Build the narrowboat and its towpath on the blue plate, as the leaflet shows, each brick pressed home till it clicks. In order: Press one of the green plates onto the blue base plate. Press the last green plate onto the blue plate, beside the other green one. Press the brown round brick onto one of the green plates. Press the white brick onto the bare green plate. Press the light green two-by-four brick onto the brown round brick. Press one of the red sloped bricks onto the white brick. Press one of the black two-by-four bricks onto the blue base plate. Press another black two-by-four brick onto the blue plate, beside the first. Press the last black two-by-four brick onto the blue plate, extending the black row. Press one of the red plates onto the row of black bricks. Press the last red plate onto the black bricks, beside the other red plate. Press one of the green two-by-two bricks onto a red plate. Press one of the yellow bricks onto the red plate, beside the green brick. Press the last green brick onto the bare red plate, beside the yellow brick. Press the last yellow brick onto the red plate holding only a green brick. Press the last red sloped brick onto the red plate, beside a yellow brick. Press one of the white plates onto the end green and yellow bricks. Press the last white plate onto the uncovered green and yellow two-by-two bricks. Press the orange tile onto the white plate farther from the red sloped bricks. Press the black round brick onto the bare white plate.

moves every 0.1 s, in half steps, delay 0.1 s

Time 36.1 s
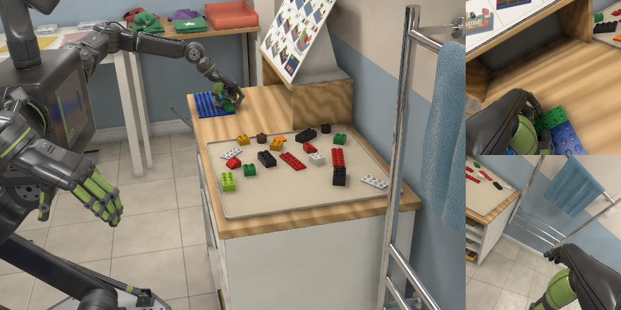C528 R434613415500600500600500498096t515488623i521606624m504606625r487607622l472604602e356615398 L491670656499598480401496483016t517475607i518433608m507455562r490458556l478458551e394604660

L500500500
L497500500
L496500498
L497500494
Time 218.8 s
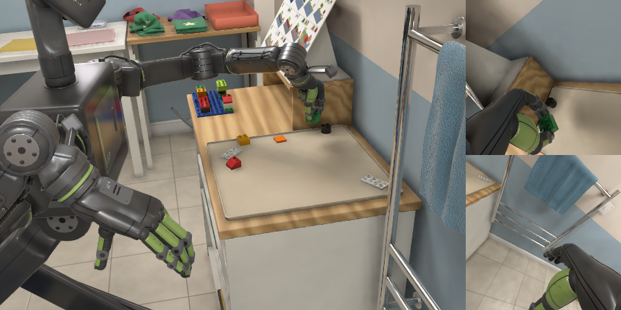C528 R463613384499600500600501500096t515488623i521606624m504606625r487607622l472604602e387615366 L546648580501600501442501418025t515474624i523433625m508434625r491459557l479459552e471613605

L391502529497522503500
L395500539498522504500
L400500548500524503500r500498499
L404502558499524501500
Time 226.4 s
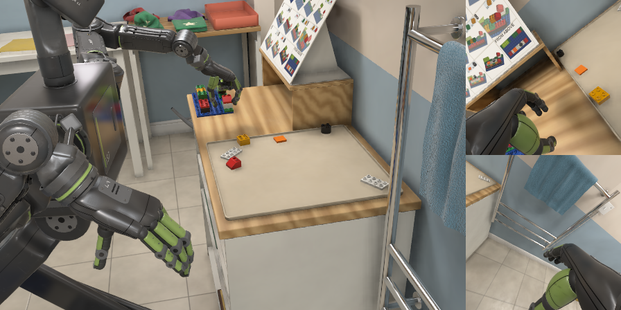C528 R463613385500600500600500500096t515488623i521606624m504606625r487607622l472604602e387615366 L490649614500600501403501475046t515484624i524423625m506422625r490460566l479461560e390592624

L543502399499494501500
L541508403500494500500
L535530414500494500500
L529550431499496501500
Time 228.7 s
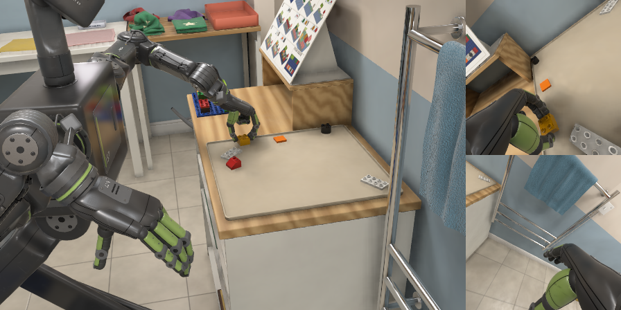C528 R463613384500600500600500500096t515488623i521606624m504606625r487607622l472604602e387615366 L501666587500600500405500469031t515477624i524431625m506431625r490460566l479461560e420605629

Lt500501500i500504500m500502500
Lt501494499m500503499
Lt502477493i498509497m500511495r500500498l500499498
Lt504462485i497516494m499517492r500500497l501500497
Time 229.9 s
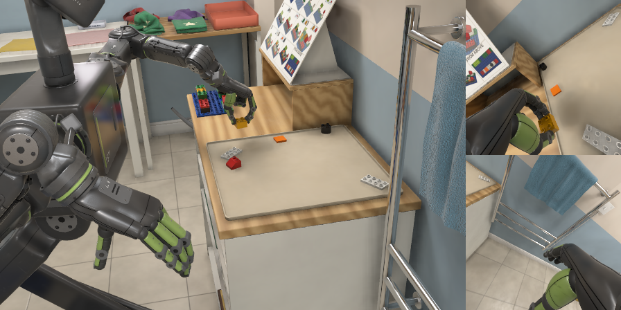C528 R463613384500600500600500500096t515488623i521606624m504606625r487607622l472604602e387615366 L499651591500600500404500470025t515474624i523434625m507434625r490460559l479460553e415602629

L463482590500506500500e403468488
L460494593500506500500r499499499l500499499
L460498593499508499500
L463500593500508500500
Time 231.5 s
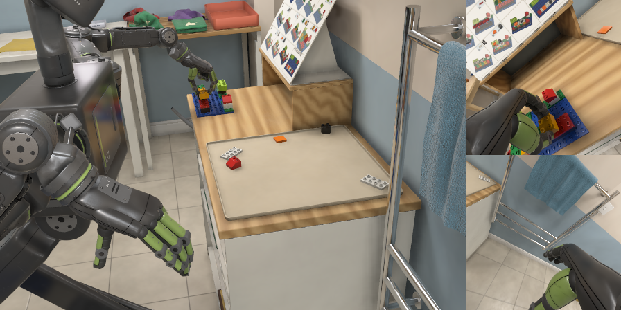C528 R463613385500600500600500500096t515488623i521606624m504606625r487607622l472604602e387615366 L470655659501600500401501486025t515474624i523434625m507434625r490458556l478458551e381596621

hold
hold
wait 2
L502498496
hold
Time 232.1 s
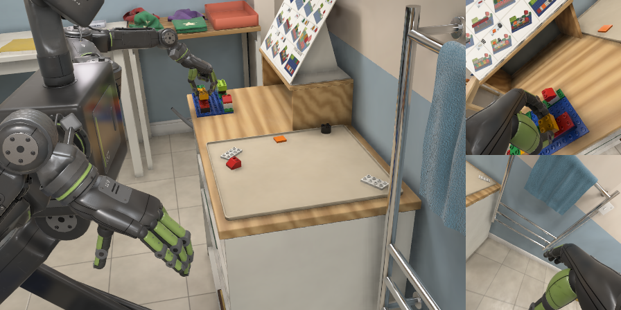C528 R463613385500600500600500500096t515488623i521606624m504606625r487607622l472604602e387615366 L470655659501600501401501486025t515474624i523434625m507434625r490458556l478458551e381597621

hold
hold
L497506503
L495512507
L498512507
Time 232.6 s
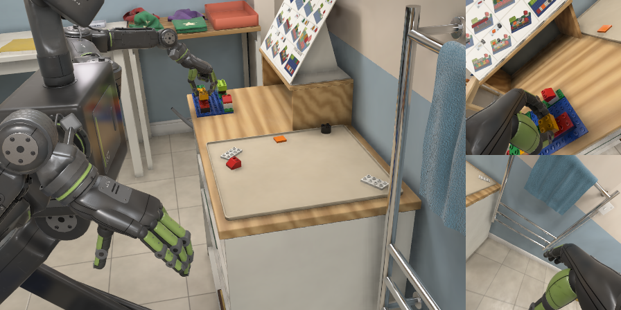C528 R463613385500600500600500500096t515488623i521606624m504606625r487607622l472604602e387615366 L469656659501600501401501486025t515474624i523434625m507434625r490458556l478458551e380597621

L504510504
L507506502
Li498520493m498521490r500499499
L501502499
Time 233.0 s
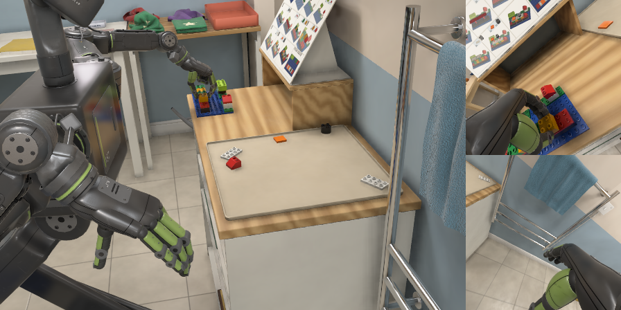C528 R463613385500600500600500500096t515488623i521606624m504606625r487607622l472604602e387615366 L469658660501600501401501486025t515474624i523434625m507434625r490458556l478458551e381597621

L496502498
L497502500
L501504501
L504504502
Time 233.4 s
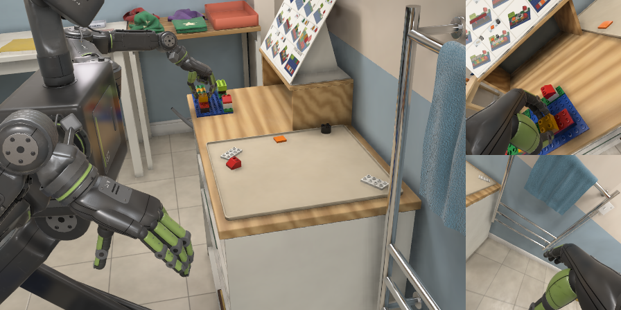C528 R463613385500600500600500500096t515488623i521606624m504606625r487607622l472604602e387615366 L469658660501600501401501486025t515474624i524434625m506434625r490457556l478458551e381597621

L507504502
L504510502
L500516500
L499520499
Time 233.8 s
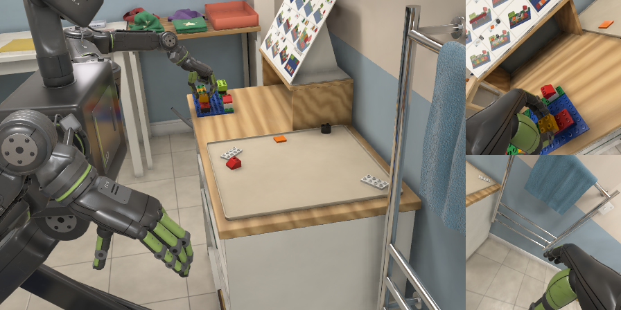C528 R463613384500600500600500500096t515488623i521606624m504606625r487607622l472604602e387615366 L469658660501600501401501486025t515474624i524434625m506434625r490457556l478458551e382598621

L500522500501500501500
L500522500
L500520500
L500512500
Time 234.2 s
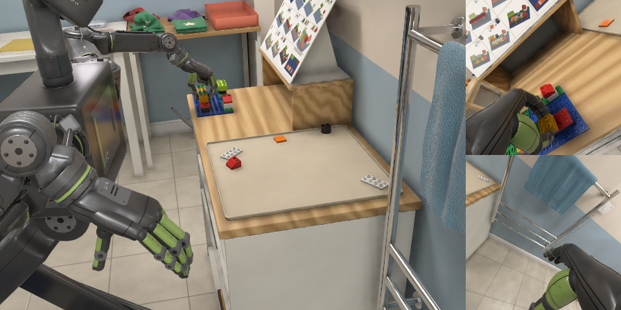C528 R463613384500600500600500500096t515488623i521606624m504606625r487607622l472604602e387615366 L469659660502600502401502486025t515474624i524434625m506434625r490457556l478458551e381598621

L500502500
L500500500
hold
hold
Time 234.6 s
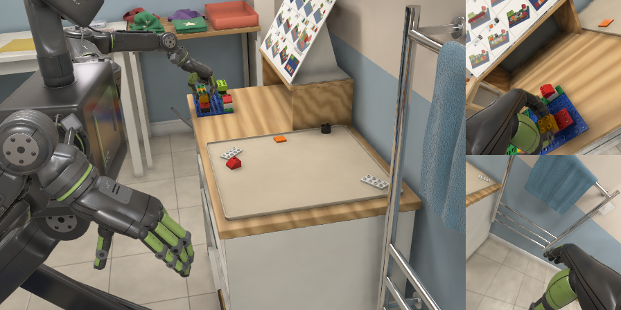C528 R463613385499600500600501500096t515488623i521606624m504606625r487607622l472604602e387615366 L469659660501600502401501486025t515474624i524434625m506434625r490457556l478458551e381597621

Lt503469488i497515495m499516493
L500500500t501489497i499505498m500506498
L500498500t500501500i500499500m500499500
L500492500t500503500i501497500m500497500
L503472497t500504500i500495500m500496500
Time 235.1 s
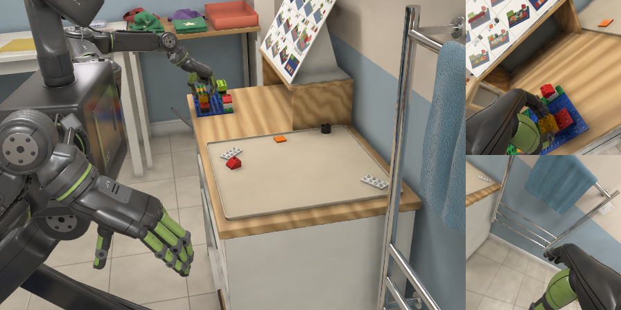C528 R463613385500600500600500500096t515488623i521606624m504606625r487607622l472604602e387615366 L469659660501600502401501486029t515477624i524433625m507432625r490457556l478458551e381597621

L506452489t500510500i500488500m500489500r500502504l500501502
L512452457500506500500t500508500i500492500m500491500r500501503l500502505
L519462423500514500500t500504500m500495500r500502506l500501504
L525476402500522500500r500501504
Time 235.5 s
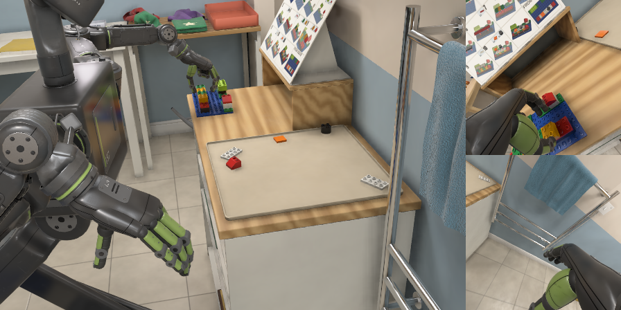C528 R463613385500600500600500500096t515488623i521606624m504606625r487607622l472604602e387615366 L470650654501600502401501489047t515485624i524422625m507422625r490459559l478460555e380595620

L525490396499528501500t500499501l501500502
L526498395497530500500r500500502e501508501
L528500394497534500500r500500502l500500502
L526500395499536501500r500500502l500500502
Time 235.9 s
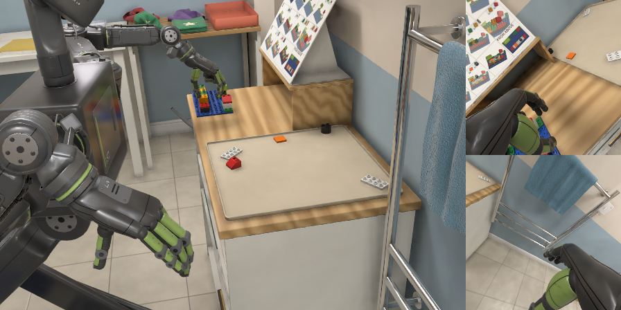C528 R463613385500600500600500500096t515488623i521606624m504606625r487607622l472604602e387615366 L476648632501600501400501510047t515484625i524423625m507422625r490460563l479460557e378594620

L526498395499538501500r500500502
L528498394497540500500r500500502
L528498394497540500500l501501501
L526500395499540501500
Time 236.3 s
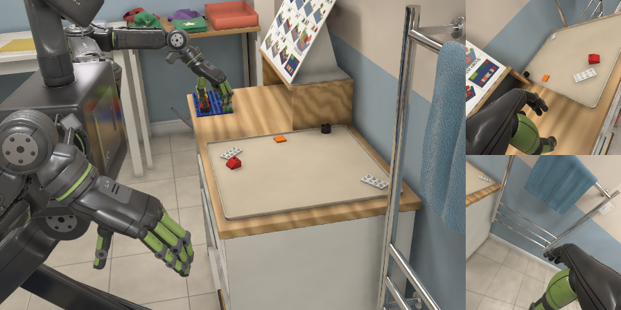C528 R463613385500600500600500500096t515488623i521606624m504606625r487607622l472604602e387615366 L481648609501600501407501538047t515484625i524423625m507422625r490460566l478460559e384595622

L526500395500540500500
L526500395500540500500
L526500395499538501500
L526498395499536501500
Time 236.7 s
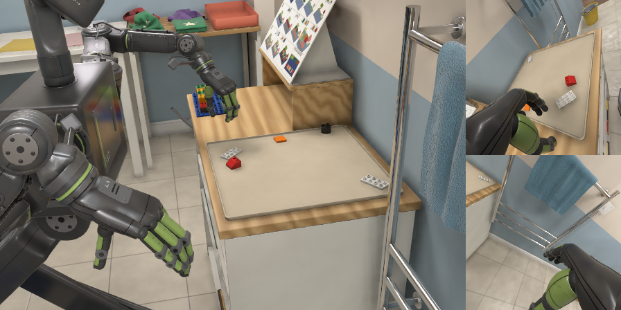C528 R463613385500600500600500500096t515488623i521606624m504606625r487607622l472604602e387615366 L487649584500600501425500566047t515484625i524423625m507422625r490460566l479461560e400598627

L526498395499536501500
L526502395499532501500
L526508398500528500500
L521528410500524500500
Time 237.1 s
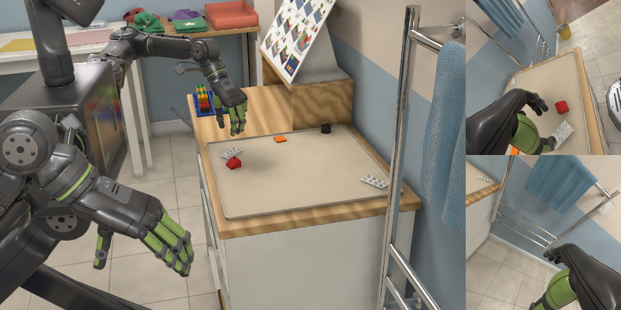C528 R463613385500600500600500500096t515488623i521606624m504606625r487607622l472604602e387615366 L492649564500600500441500581047t515484625i524423625m507422625r490460566l479461560e416602629

L518548427499520499500
L512552457
L504544483500504500500
L500526497
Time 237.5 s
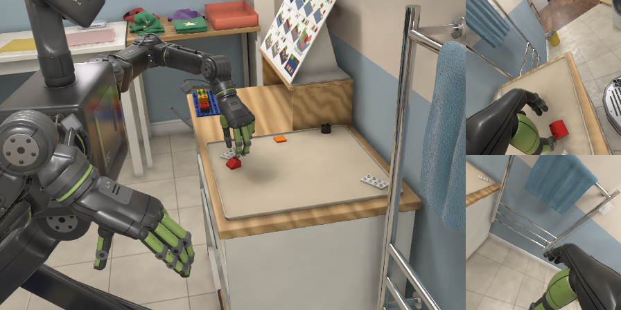C528 R463613384500600500600500500096t515488623i521606624m504606625r487607622l472604602e387615366 L495658551500600500451500587047t515484625i524423625m507422625r490460566l479461560e432608627

hold
hold
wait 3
L500500503
hold
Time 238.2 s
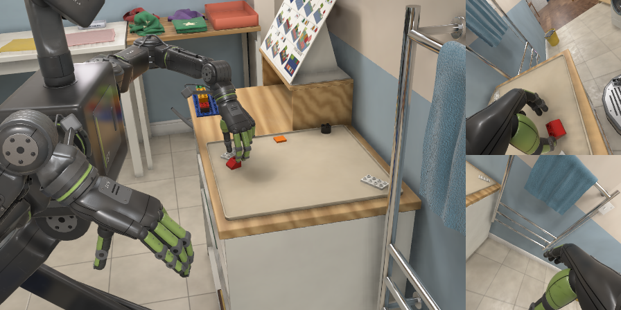C528 R463613384500600500600500500096t515488623i521606624m504606625r487607622l472604602e387615366 L495660551500600500451500587047t515484625i524423625m507422625r490460566l479461560e433609626

L501500501
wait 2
L499518501
L497534503e500498500
L499532501
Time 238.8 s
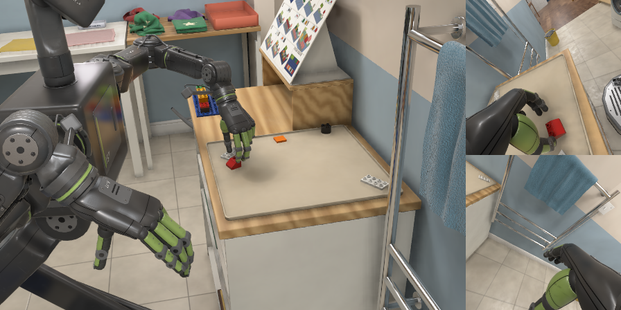C528 R463613384500600500600500500096t515488623i521606624m504606625r487607622l472604602e387615366 L494662551500600500451500587047t515484625i524423625m507422625r490460566l479461560e432609626

L501520501499500499500
L500512500
hold
hold
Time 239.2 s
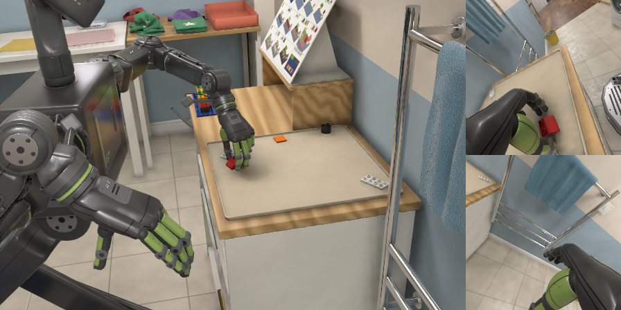C528 R463613384500600500600500500096t515488623i521606624m504606625r487607622l472604602e387615366 L494667551500600500451500587047t515484625i524423625m507422625r490460566l479461560e432609627

hold
L500498506t500494500i499505501m500505500
L497498508
L498500507t500494500i500505500m500505500
Lt500495500i500507500m500505500
